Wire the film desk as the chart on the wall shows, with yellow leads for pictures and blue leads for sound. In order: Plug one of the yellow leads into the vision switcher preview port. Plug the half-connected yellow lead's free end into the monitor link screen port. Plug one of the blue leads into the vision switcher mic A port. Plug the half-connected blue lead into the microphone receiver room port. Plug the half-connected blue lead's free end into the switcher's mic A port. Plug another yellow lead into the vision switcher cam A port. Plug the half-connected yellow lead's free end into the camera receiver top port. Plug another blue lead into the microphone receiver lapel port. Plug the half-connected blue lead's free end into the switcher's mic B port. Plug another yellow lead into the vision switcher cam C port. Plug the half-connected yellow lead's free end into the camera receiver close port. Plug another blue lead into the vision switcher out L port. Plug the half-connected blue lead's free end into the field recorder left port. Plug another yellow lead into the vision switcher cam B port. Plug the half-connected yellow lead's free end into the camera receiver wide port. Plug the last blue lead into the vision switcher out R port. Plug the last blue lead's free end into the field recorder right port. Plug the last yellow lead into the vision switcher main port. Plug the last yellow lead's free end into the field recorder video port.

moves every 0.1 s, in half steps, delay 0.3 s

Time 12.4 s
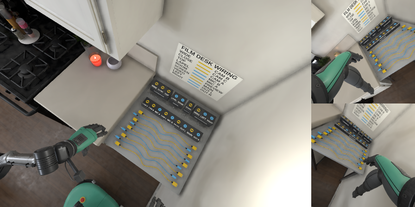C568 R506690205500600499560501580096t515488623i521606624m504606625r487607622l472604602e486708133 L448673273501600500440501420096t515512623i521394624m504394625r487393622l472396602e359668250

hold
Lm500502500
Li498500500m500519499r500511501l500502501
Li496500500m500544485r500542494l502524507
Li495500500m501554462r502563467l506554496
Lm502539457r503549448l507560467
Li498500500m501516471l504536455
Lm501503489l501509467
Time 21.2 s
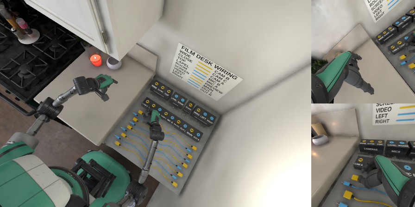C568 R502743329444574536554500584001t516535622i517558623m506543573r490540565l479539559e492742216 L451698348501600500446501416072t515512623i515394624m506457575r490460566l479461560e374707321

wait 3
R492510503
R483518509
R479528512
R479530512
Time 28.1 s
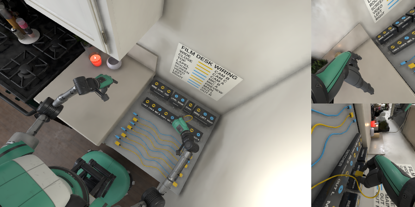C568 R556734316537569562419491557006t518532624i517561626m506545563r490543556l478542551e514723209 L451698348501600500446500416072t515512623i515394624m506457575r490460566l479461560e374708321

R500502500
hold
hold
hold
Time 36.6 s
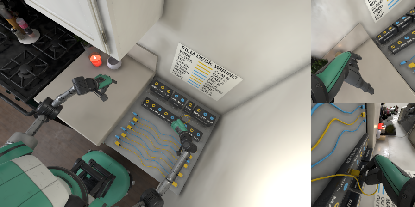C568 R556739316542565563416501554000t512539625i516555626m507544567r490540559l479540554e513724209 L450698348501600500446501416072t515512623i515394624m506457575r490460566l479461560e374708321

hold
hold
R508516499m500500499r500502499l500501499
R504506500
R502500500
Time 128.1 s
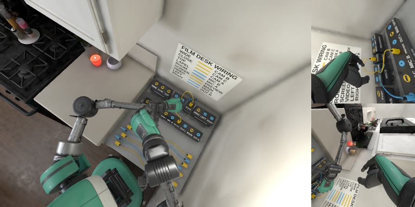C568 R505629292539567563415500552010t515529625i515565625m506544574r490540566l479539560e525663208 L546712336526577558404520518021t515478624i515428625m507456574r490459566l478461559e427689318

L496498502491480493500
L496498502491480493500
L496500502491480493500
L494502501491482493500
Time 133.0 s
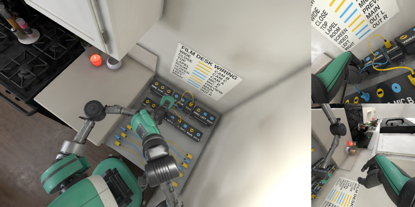C568 R505629292539567563415500552010t515529625i515565625m506544574r490540566l479539560e524663208 L541732344516594530456534417000t515466624i516447626m507456574r490459566l478461559e436699316

L508488501502502496500t500496500e498490500
L514480503505502490500t500495500i500501500
L522470506507504487500t500495500i501503499
L528464506507506485500t500494500i501504499
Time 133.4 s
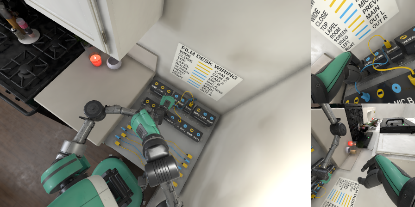C568 R505629292539567563415500552010t515529625i515565625m506544574r490540566l479539560e524663208 L541731344517594531456535417000t515462624i517449625m507456574r490459566l478461559e436699316

L530462507507506483500t500493499
L528464506507504483500i500504499
L522470506507504485500t501496499
L516478503505504490500t502493498i500503499
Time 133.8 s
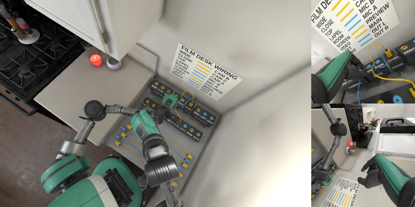C568 R505629292539567563415500552010t515529625i515565625m506544574r490540566l479539560e524663208 L546725345527590534457543420000t514460626i517449625m506456574r490459566l478461559e437697316

L508488501502502494500t503487496i501507498m500500498r500500499l501500499
Lt503481494i502511496m500500497r500500497l501500497
Lm500500497
Lt503482495i502510496m500500497r500500497l501500497
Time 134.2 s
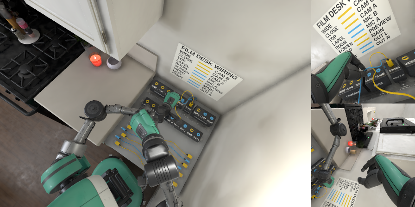C568 R505629292539567563415500552010t515529625i515565625m506544574r490540566l479539560e524663208 L550720346535586537459549423000t513462626i517450625m506456574r490459566l478461559e437697315

Lt504481495i502510496m500500497r500500497
Lm500500497l500500498
Lt504480494i501512495m500500497r500500497l500500498
Lm500500497l500499498
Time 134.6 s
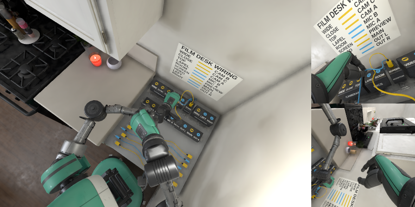C568 R505629292539567563415500552010t515529625i515565625m506544574r490540566l479539560e524663208 L550720346536586537460550423000t512461626i518452625m507456570r490460562l479461556e437698316

Lm500500497r500499497l500499498
Lm500500497l500499498
L506494501m500499498r500499498
L512490505502502498500m500499498r500499499l500499499
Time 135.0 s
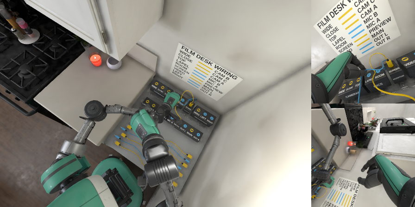C568 R505629292539567563415500552010t515529625i515565625m506544574r490540566l479539560e524663208 L550720346536586537460550423000t512460626i517452625m507456566r490460559l479460553e437698316

L521484508504502494500r500499499
L531474513507504491500r500499499
L539466515509506487500t506479494r500499499e517492491
L541462519509506485500e519490490
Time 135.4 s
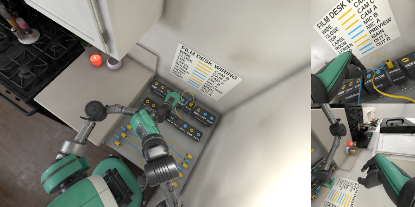C568 R505629292539567563415500552010t515529625i515565625m506544574r490540566l479539560e524663208 L551720347537585538460551424000t511461626i517453624m507455563r490458557l478459551e438698315

L537468519509506487500
L529466518509506487500
L523464518507506485500
L521458518505508484500t506499499i499496501m500501503r500501503l501501502
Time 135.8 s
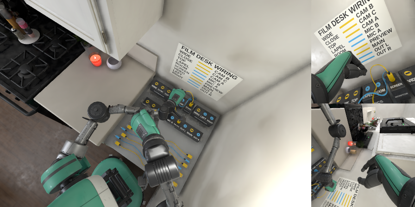C568 R505629292539567563415500553010t515529625i515565625m506544574r490540566l479539560e525663208 L560713351546579541462559429000t509458625i518454624m507455562r490457556l478459551e441697314

L519456516505508486500m500502507r500502505l501501504
L517452513505508486500m500502508r500502507l501502506
L513454513503508488500t505493498i500503499r500501504l500501504
L507464511503508490500i501503499m500500501r500500501l500500501
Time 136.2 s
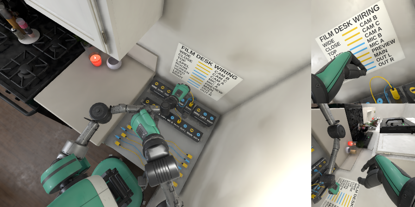C568 R505629292539567563415500552010t515529625i515565625m506544574r490540566l479539560e525663208 L565705355555572542465566434000t510459625i517451625m507455564r490458558l479459552e444696312

L503474506501504492500m500499499r500499499l500499499
L500488504500502496500t505494498i501502499m500499498r500499498
L500496500t504494498l500500499
Lm500500499
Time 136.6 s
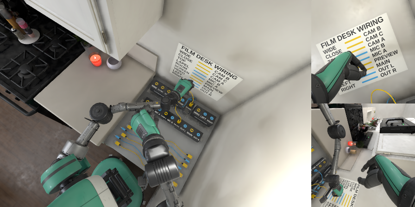C568 R505629292539567563415500552010t515529625i515565625m506544574r490540566l479539560e525663208 L568696357563566540466570437000t510459625i517451625m507457570r490459562l479460557e445695312

Lt504495498
L500500498502502502500t504496499i501501500
L498500496505506506500t504501499i500496501m500500502r500500501l501500501e494490503
L495500490511510511500t503508500i499489502m500501504r500501503l500500502
L493502485517516515500t503511500i499486501m500500505r500502504
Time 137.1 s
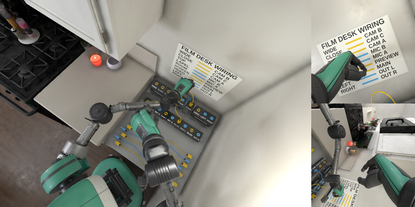C568 R505629292539567563415500552010t515529625i515565625m506544574r490540566l479539560e525663208 L568695357564566540467571438000t511459624i518451625m507456569r490459561l478460555e445695312

L492504477520522520500i498490500l500500502
L490508475522522522500r500500502
L490512471520522524500i499499500l501501502
L490516471520522524500t501500500i499500500
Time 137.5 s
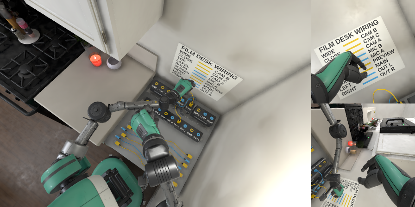C568 R505629292539567563415500552010t515529625i515565625m506544574r490540566l479539560e524663208 L567696355562567541457572446002t514466624i518441626m507457572r491460564l478460557e442694313

L490516471522524522500t500499500e480476504
L492522473522522522500
L494524475520522522500
L496530480520522524500
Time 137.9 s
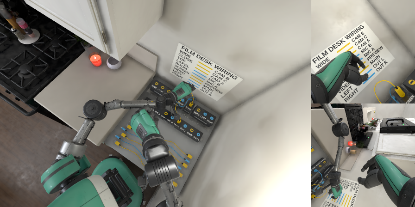C568 R505629292539567563415500552010t515529625i515565625m506544574r490540566l479539560e524663208 L565698350557571542438570466009t515470624i516437626m507456574r491460566l479461559e438691315

L497530484520522524500
L499530484520522524500
L499532486522524522500
L501532490522524522500
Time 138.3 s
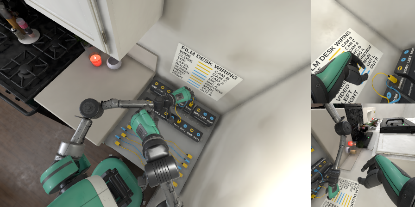C568 R505629292539567563415500552010t515529625i515565625m506544574r490540566l479539560e525663208 L564704345552573545423562488008t514469624i515437626m507456574r491460566l479461559e435686315

L501534492520522524500
L502534494520522524500
L502534496522522522500
L504536498522522522500
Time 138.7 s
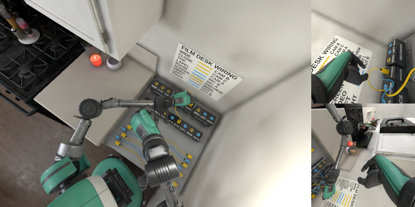C568 R505629292539567563415500552010t515529625i515565625m506544574r490540566l479539560e525663208 L564710342548574548414551508008t514469624i515437626m507456574r491460566l479461559e436682313

L504536498522522524500
L504536500522524524500
L504532500522524522500
L502528500520522522500
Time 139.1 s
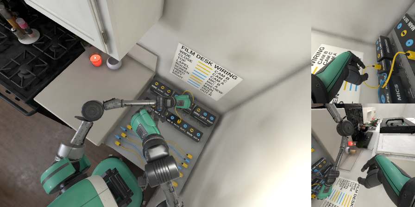C568 R505629292539567563415500552010t515529625i515565625m506544574r490540566l479539560e525663208 L564718342543573553410531531008t514469624i515437626m507456574r491460566l479461559e440680311

L502524500518520520500
L502520502513514513500
L502518502507508507500
L502514502
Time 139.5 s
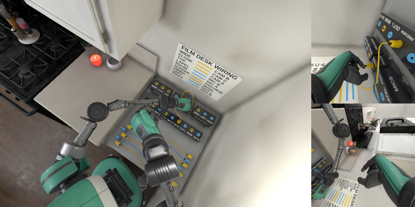C568 R505629292539567563415500552010t515529625i515565625m506544574r490540566l479539560e525663208 L565726342539572557413509548008t514469624i515437626m507456574r491460566l479461559e444686311

L502510502502500500500
L502506500
L500506500
hold
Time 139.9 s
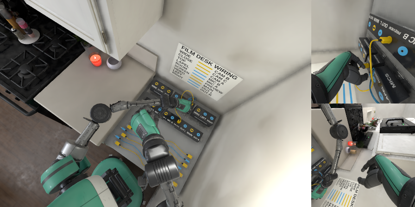C568 R505629292539567563415500552010t515529625i515565625m506544574r490540566l479539560e525663208 L566730343539571559416500555008t514469624i515437626m507456574r491460566l479461559e446689310

hold
hold
L498496498i500499500
L498494498500498500500
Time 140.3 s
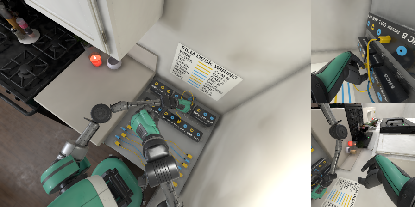C568 R505629292539567563415500552010t515529625i515565625m506544574r490540566l479539560e525663208 L566731343539571559416500554008t514469624i515437626m507456574r491460566l479461559e447690310

L498494498496492498500e498484498
L500492498493484493500
L500488496491474489500
L499486494489470487500
L497484494487468487500
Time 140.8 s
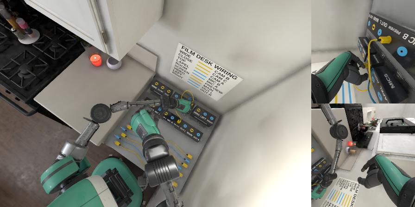C568 R505629292539567563415500552010t515529625i515565625m506544574r490540566l479539560e525663208 L565730343538571560415501552008t514469624i516436626m507456574r491460566l479461559e446688310

L496484496487466487500e499476492
L498484496487464487500e503486492
L498486496485464487500e505490492
L498482496485466487500
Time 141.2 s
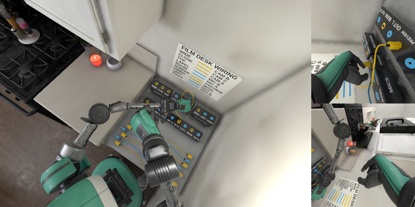C568 R505629292539567563415500552010t515529625i515565625m506544574r490540566l479539560e525663208 L565728342532573561407512534008t514469624i516436626m507456574r491460566l479461559e446680308

L496486496487466487500
L496484496487464487500
L496486498487464487500
L496486496487466487500
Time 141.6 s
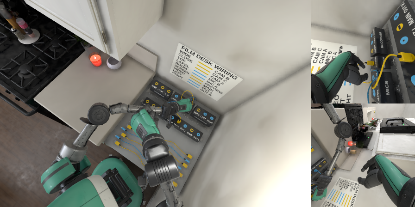C568 R505629292539567563415500552010t515529625i515565625m506544574r490540566l479539560e525663208 L564725341523576560403523508008t514469624i516436626m507456574r491460566l479461559e447678307

L494488496487466487500
L492494497487466487500e513496489
L490500501487466487500e515496489
L492506501489466487500
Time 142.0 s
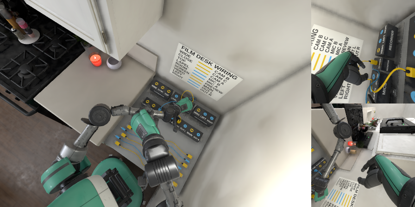C568 R505629292539567563415500552010t515529625i515565625m506544574r490540566l479539560e524663208 L563722340516580558407532481008t514469624i516436626m507456574r491460566l479461559e449678305

L496510502489466487500
L498512502487466487500
L498512500487466489500
L498512502487466489500
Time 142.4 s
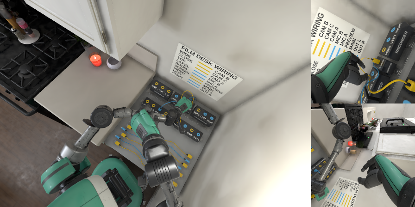C568 R505629292539567563415500552010t515529625i515565625m506544574r490540566l479539560e525663208 L561722340510584553419538456008t514469624i516436626m507456574r491460566l479461559e452677303

L500512500487466487500
L500512502487466487500
L500512502489466487500e528514476
L500510502489466487500e530512472
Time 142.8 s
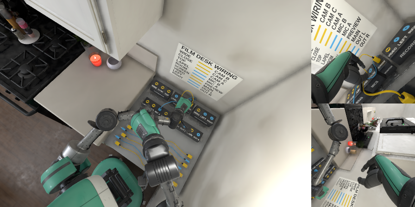C568 R505629292539567563415500552010t515529625i515565625m506544574r490540566l479539560e525663208 L561725340506588546436539433008t514469624i516436626m507456574r491460566l479461559e457681300

L500508500487466487500
L500506500487468487500
L498506500489470489500
L500506502491474491500
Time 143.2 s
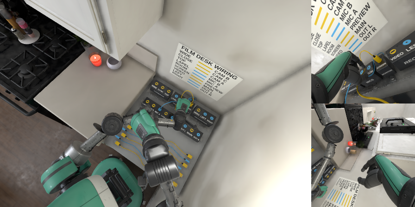C568 R505629292539567563415500552010t515529625i515565625m506544574r490540566l479539560e524663208 L561728341504592539459537417008t514469624i516436626m507456574r491460566l479461559e463684296

L500504500493480493500
L500504500496490496500
L498500500
hold
